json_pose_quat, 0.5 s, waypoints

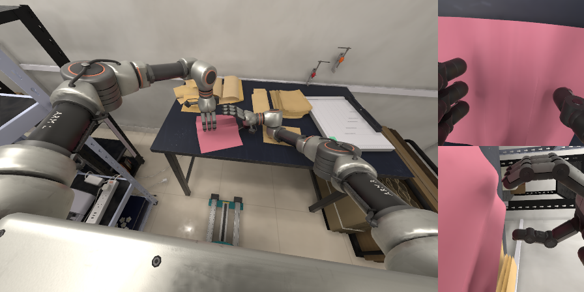R 667 46 820, -14 98 -10, -2 10 99, 106, tips 0 -49 145, 23 74 145, 0 74 144, -23 74 145. L 656 134 824, 0 0 -100, 96 29 0, 81, tips 0 50 145, 23 -49 147, 0 -48 146, -23 -49 146. Camera 124 10 1319, 61 8 -79, 13 -99 0
{"right": {"position": [0.667, 0.046, 0.820], "rotation": [0.047, 0.054, -0.741, -0.668], "gripper": 0.106, "thumb": [0.000, -0.049, 0.145], "index": [0.023, 0.074, 0.145], "middle": [0.000, 0.074, 0.144], "ring": [-0.023, 0.074, 0.145]}, "left": {"position": [0.656, 0.134, 0.824], "rotation": [0.000, -0.594, -0.805, 0.000], "gripper": 0.081, "thumb": [0.000, 0.050, 0.145], "index": [0.023, -0.049, 0.147], "middle": [0.000, -0.048, 0.146], "ring": [-0.023, -0.049, 0.146]}}

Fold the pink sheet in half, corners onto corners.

{"right": {"position": [0.667, 0.046, 0.819], "rotation": [0.046, 0.054, -0.742, -0.667], "gripper": 0.114, "thumb": [0.000, -0.046, 0.145], "index": [0.023, 0.086, 0.141], "middle": [0.000, 0.086, 0.141], "ring": [-0.023, 0.086, 0.141]}, "left": {"gripper": 0.126, "thumb": [0.000, 0.096, 0.131], "index": [0.023, -0.096, 0.133], "middle": [0.000, -0.093, 0.135], "ring": [-0.023, -0.094, 0.134]}}
